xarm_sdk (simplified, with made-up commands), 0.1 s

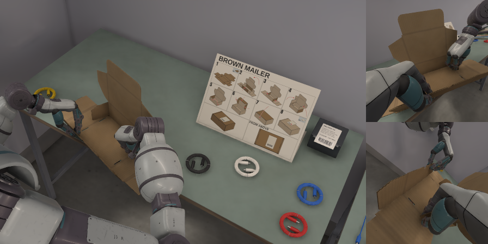R 639 -104 826, 20 -2 -98, 10 99 0, 0, tips 22 41 152, 30 57 153, 6 59 152. L 579 115 867, -1 -39 -92, -94 31 -12, 0, tips 21 -43 152, 30 -60 154, 7 -62 153. Base. Camera -149 -772 2053, 60 34 -72, 53 -85 3
right.set_servo_cartesian([639.4, -104.5, 826.1, -179.9, 11.5, 174.1])
right.set_gripper_position(0)
right.move_thumb(22.0, 40.5, 152.2)
right.move_index(29.7, 56.8, 152.9)
right.move_middle(6.0, 58.9, 151.9)
left.set_servo_cartesian([579.2, 115.4, 867.3, -172.8, -21.7, -110.6])
left.set_gripper_position(0)
left.move_thumb(21.4, -42.8, 151.9)
left.move_index(30.4, -59.7, 153.7)
left.move_middle(7.1, -62.2, 152.6)
base.move(0.0, 0.0, 0.0)

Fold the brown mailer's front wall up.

right.set_servo_cartesian([640.8, -103.5, 824.8, -180.1, 11.1, 173.6])
right.move_thumb(31.8, 71.7, 140.1)
right.move_index(27.4, 30.2, 137.0)
right.move_middle(6.9, 53.9, 149.3)
left.set_servo_cartesian([560.4, 106.0, 866.5, -173.4, -21.6, -106.5])
left.set_gripper_position(4)
left.move_thumb(26.1, -75.7, 137.8)
left.move_index(28.0, -36.7, 141.5)
left.move_middle(7.1, -52.9, 147.6)
base.move(-0.1, 0.0, 0.0)
